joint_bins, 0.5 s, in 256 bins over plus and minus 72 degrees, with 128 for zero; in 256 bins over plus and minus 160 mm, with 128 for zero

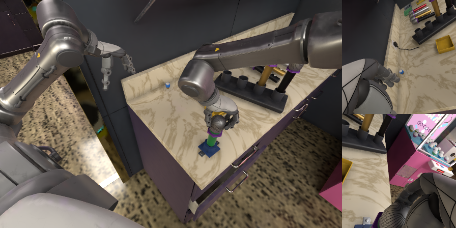R joints 112 8 -104 78 -89 88 -41, 541 107 177, -1 0 -100, 63 -77 0, 46, tips 14 20 134, 25 81 136, 6 82 136, -11 76 131. L joints 0 66 27 143 69 -98 38, 442 452 298, 0 0 -100, -100 0 0, 104, tips 9 10 133, 25 -112 135, 6 -113 135, -11 -113 131. Torso joints 841. Base. Camera 123 47 639, 58 36 -73, 52 -85 0

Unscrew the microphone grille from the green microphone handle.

129 150 126 163 87 77 70 76 128 125 129 128 130 128 128 128 129 128 128 128 128 128 128 128 127 128 128 255 128 128 128 128 128 128 128 128 128 128 128 128 130 128 128 128
